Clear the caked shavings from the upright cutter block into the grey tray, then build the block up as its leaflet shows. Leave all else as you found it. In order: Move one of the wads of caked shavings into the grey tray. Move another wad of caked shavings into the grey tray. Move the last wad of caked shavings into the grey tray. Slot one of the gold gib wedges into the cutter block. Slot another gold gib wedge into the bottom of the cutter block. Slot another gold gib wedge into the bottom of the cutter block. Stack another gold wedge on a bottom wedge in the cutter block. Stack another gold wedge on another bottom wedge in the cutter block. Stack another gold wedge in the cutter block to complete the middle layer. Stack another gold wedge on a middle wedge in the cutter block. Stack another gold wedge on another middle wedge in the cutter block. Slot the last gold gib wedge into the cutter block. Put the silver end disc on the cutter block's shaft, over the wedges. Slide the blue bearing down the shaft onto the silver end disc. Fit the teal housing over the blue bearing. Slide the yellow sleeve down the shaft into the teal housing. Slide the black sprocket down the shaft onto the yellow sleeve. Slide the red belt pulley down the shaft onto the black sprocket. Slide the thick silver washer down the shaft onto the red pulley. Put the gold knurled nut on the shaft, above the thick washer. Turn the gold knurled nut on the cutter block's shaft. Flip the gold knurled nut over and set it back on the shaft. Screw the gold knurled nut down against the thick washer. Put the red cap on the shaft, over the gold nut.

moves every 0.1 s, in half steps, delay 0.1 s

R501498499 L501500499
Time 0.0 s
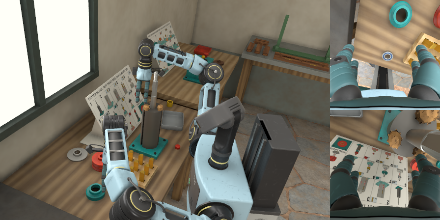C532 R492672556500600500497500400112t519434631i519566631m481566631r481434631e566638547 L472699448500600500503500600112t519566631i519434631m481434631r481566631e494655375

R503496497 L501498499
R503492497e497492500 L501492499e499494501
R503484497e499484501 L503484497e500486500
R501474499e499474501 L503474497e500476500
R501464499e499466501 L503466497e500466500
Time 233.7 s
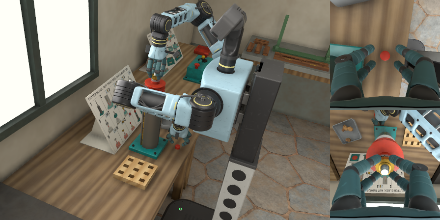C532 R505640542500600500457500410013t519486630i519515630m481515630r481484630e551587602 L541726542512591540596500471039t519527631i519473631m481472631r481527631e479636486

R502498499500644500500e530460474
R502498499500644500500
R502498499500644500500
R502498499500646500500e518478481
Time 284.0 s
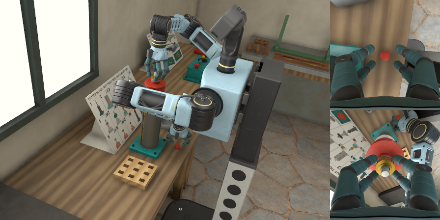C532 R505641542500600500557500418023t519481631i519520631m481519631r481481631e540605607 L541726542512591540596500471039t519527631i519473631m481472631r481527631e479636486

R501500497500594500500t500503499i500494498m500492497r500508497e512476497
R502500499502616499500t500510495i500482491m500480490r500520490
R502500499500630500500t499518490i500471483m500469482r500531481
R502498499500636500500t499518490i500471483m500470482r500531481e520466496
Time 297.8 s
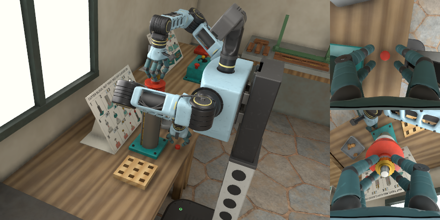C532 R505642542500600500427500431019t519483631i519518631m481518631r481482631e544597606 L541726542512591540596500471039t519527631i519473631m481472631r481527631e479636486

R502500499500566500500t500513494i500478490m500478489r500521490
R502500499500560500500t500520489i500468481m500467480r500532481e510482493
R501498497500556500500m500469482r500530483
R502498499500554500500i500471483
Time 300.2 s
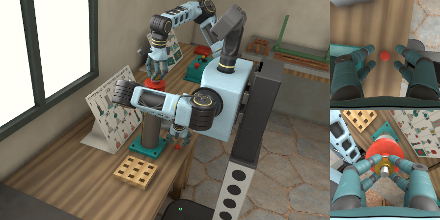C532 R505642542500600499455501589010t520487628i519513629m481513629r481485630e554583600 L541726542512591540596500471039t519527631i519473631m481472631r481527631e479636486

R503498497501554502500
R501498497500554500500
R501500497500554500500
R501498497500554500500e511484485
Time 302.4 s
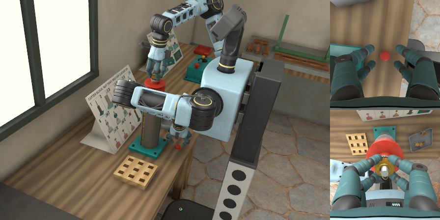C532 R505641542499600500544500590010t520487628i519513629m481513629r481485630e560576594 L541726542512591540596500471039t519527631i519473631m481472631r481527631e479636486

Ri502472484m502473484r502530482
Rt497514493i502472484m502473484r502530482
Ri502472484m502473484r502530482
R501498497500498500500i502472484m502473484r502530482
R501496497500490500500i502472484m502472484r502530482e499500498
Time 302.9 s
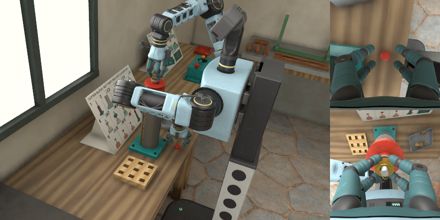C532 R505641542499600500544500590011t520487629i519513629m481513629r481485630e560576594 L541726542512591540596500471039t519527631i519473631m481472631r481527631e479636486

R501494497500476500500i502472484m502472484r502530482e496502502
R501492497500454500500i502472484m502472484r502530482
R501492497500430500500i502472484m502472484r502530482
R501490497500400500500i502472484m502472484r502530482
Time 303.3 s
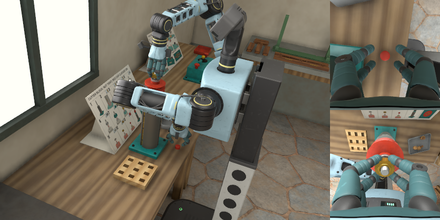C532 R505640542500600500529500596011t520487629i519513629m481513629r481485630e559576595 L541726542512591540596500471039t519527631i519473631m481472631r481527631e479636486

R501492497500376500500i502472484m502472484r502530482e472532527
R501492497500362500500i502472484m502472484r502530482e472536527
R501492497500354500500i502472484m502472484r502530482e472536525
R501492497500352500500i502472484m502472484r502530482e469540524
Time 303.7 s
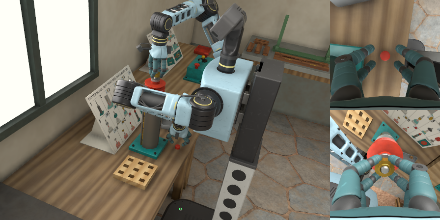C532 R505639542500600500464500593011t519487629i519513629m481513630r481485630e556581599 L541726542512591540596500471039t519527631i519473631m481472631r481527631e479636486

R501490497500350500500i502473484m502472484r502530482e468540522
R502492499500350500500i502473484m502472484r502530482e469540520
R502492499500350500500i502473484m502472484r502530482e470538517
R502492499500352500500i502473485m502472484r502530482e471538514
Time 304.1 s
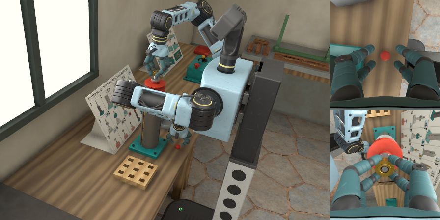C532 R505638542500600500407500538011t519487629i519513629m481513629r481485630e551587602 L541726542512591540596500471039t519527631i519473631m481472631r481527631e479636486

R502492499500352500500t498515494i502473485m502472484r502530482e472538510
R502492499500352500500i502473485m502472484r502530482e471538508
R502492499500350500500i502473484m502472483r502530481e473536507
R501492497500350500500t498515493i502473484m502472483r502530481e474536505
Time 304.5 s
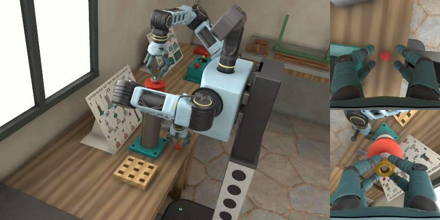C532 R505637542500600500409500458011t520487629i519513629m481513629r481485630e547593605 L541726542512591540596500471039t519527631i519473631m481472631r481527631e479636486

R501492497500350500500i502473484m502472484r502530482e476534504
R503492497500350500500i502473484m502472484r502530482
R502492499500350500500i502473484m502472483r502530481e478528499
R502492499502350499500i502473484m502472483r502530481e488514497
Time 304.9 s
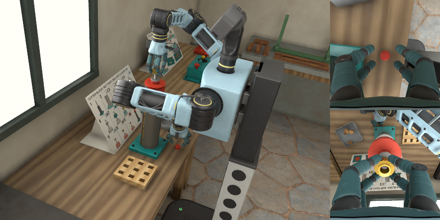C532 R505636542500600499469500405011t520487629i519513629m481513629r481486630e543598605 L541726542512591540596500471039t519527631i519473631m481472631r481527631e479636486

R502492499503352501500i502473484m502472483r502530481e492506497
R502492499501352502500i502473484m502472483r502530481e498498496
R504492498500350500500i502473484m502472483r502530481e501494497
R504492498500350500500i502473484m502472483r502530481e501496497
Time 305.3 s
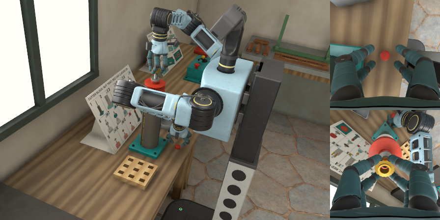C532 R505635542500600500548500412011t520487629i519513629m481513629r481486630e541600605 L541726542512591540596500471039t519527631i519473631m481472631r481527631e479636486

R504490498500350500500i502473484m502472483r502530481e501494497
R501490497500350500500i502473484m502472483r502530481e499498498
R501490497500354500500i502473484m502472483r502530481e501496497
R502490499501372502500i502473484m502472483r502530481e500496496
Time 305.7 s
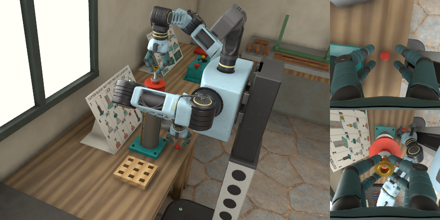C532 R505633542500600500597500475011t520487629i519513629m481513629r481486630e541599605 L541726542512591540596500471039t519527631i519473631m481472631r481527631e479636486

R502492499501396502500i502473484m502472483r502530481
R502494499501432502500i502473484m502472483r502530481e500502500
Ri502473484m502472483r502530481
R502498499500486500500i502473484m502472483r502530481
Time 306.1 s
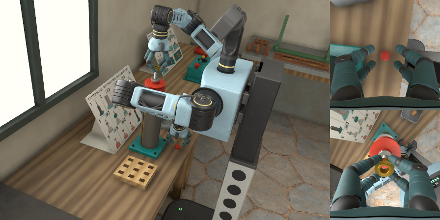C532 R505632542500600500596500529011t520487629i519513629m481513629r481486630e541599605 L541726542512591540596500471039t519527631i519473631m481472631r481527631e479636486

Ri502473484m502472483r502530481
Ri502473484m502472483r502530481
Ri502473484m502472483r502530481
Ri502473484m502472483r502530481
R504504498i502473484m502472483r502530481
R504510498i502473484m502472483r502530481
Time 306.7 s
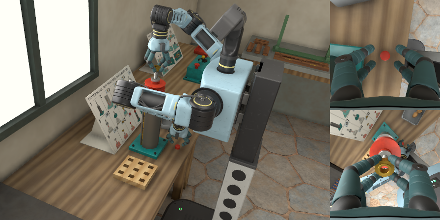C532 R505632542500600500595500533011t520487629i519513629m481513629r481486630e542599605 L541726542512591540596500471039t519527631i519473631m481472631r481527631e479636486

R504516498i502473484m502472483r502530481
R504520498i502473484m502472483r502530481
R504522498i502473484m502472483r502530481
R504524498i502473484m502472483r502530481
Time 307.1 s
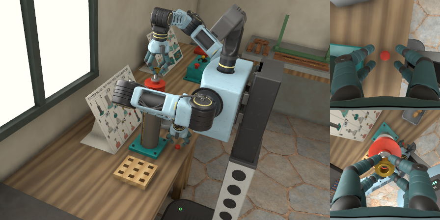C532 R505635542500600500595500532011t520487629i519513629m481513629r481486630e541600605 L541726542512591540596500471039t519527631i519473631m481472631r481527631e479636486

R501524497i502473484m502472483r502530481
R501522497i502473484m502472483r502530481
R502518499i502473484m502472483r502530481
R502514499i502473484m502472483r502530481
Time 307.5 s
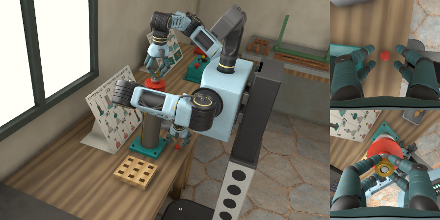C532 R505639542500600500595500533011t520487629i519513629m481513629r481486630e541602606 L541726542512591540596500471039t519527631i519473631m481472631r481527631e479636486

Ri502473484m502472483r502530481
Ri502473484m502472483r502530481
Ri502473484m502472483r502530481
Ri502473484m502472483r502530481
Ri502473484m502472483r502530481
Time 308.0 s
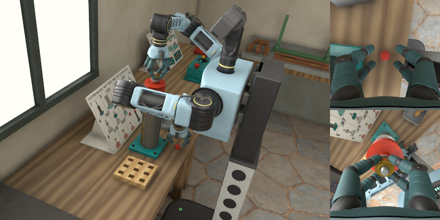C532 R505640542500600500595500532011t520487629i519513629m481513629r481486630e541603607 L541726542512591540596500471039t519527631i519473631m481472631r481527631e479636486

Ri502473484m502472483r502530481
Ri502473484m502472483r502530481
Ri502473484m502472483r502530481 Le493536473
Ri502473484m502472483r502530481 Le487572445
Ri502473484m502472483r502530481 Le492604425
Ri502473484m502472483r502530481 Le502616417
Ri502473484m502472483r502530481 Le516620415
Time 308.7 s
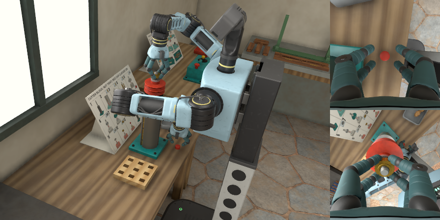C532 R505640542500600500595500532011t520487629i519513629m481513629r481486630e541603607 L541726542513591540596500471039t519527631i519473631m481472631r481527631e478644480

Ri502473484m502472483r502530481 Le530620418
Ri502473484m502472483r502530481 Le543618421
Ri502473484m502472483r502530481 Le555614425
Ri502473484m502472483r502530481 Le566608431
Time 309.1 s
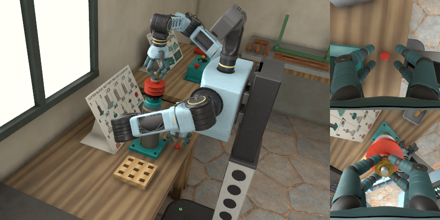C532 R505640542500600500595500532011t520487629i519513629m481513629r481486630e541603607 L541726542513591540596499471039t519527631i519473631m481472631r481527631e482663467

R504496498i502473484m502472483r502530481 L501500497t500504500i500496500m500497500r500504500e575598436
R504480498i502473484m502472483r502530481 L497482488502504495500t500507500i500493500m500494500r500507500e553562441
R504456498i502473484m502472483r502530481 L496454476504512490500i500494500e517518443
R502440499497504497500i502473484m502472483r502530481 L494420461507524480500e482474438
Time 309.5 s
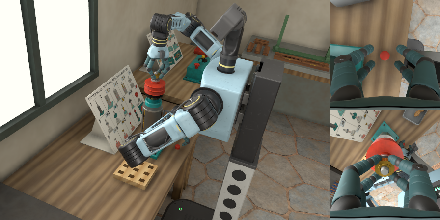C532 R505640542500600500595500532011t520487629i519513629m481513629r481486630e541602607 L541725542514591540595499470044t519530631i519470631m481470631r481530631e492679457

R500438500492510492500i503473484m502472483r502530481 L492394451507536471500e464446435
R496450502481526482500i503473484m502472483r502530481 L492378445507542465500
R493468505469544472500i503473484m502472483r502530481e504512514 L492370440505544461500
R486480508452562464500i503473484m502472483r502530481e510530535 L487368438505542461500
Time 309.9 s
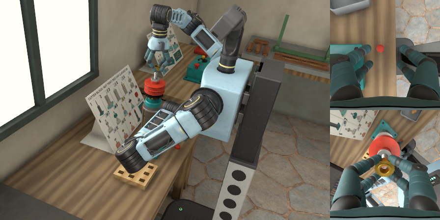C532 R505631541503600496596498528011t520487629i519513629m481513629r481486630e541600605 L540711535532587539589488455052t519534631i519466631m481467631r481534631e488673446

R481486512440574460500i503473484m503472483r502530481e523546553 L480368437505536461500
R478488516428580463500i503473484m503472483r502530481e539560572 L465370439506526463500
R478488516422584470500i503473484m503472483r502530481 L453374440509514464500
R480490515417586479500i503473484m503472483r502530481 L437378444510502467500
